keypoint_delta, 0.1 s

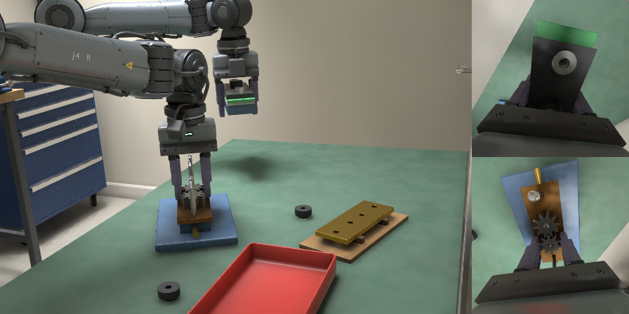R -95 318 865, 0 100 0, -99 0 -10, 39. L -10 237 1138, 0 100 0, 99 0 10, 60. Base. Camera 1237, -2 29 96, 100 6 0

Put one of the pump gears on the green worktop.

R500499500490500499510500501 L500498500491500499511500501 B500500500
